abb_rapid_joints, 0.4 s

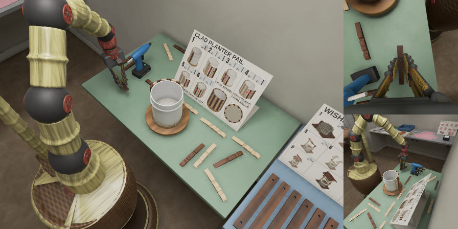R joints -38 14 22 103 -11 50 -34, 436 265 69, -4 -21 -98, -98 18 0, 18. Torso joints 123. Base. Camera 23 -472 1001, 40 38 -83, 69 -72 0
MoveAbsJ [-37.8,14.2,21.9,103.1,-10.7,50.2,-34.0], vmax, fine, tool0;
g_MoveTo 18.4;
Set_torso [123.4];
Set_base [0.0,0.0,0.0];

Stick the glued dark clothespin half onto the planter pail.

MoveAbsJ [-46.4,15.3,22.8,105.5,-34.5,67.0,-30.3], vmax, fine, tool0;
g_MoveTo 15.5;
